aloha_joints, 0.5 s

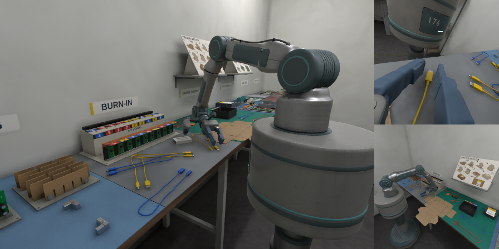R joints 27 71 84 12 90 0, 384 -121 838, -70 60 -40, 62 78 9, 27. Torso joints 244. Base. Camera -16 713 1177, 54 -80 -27, -83 -56 0
[0.473, 1.242, 1.472, 0.216, 1.576, 0.000, 0.30, 0.244, 0.000, 0.000, 0.000]

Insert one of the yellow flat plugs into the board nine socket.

[0.470, 1.272, 1.449, 0.215, 1.570, -0.002, 0.30, 0.244, 0.000, 0.000, 0.001]
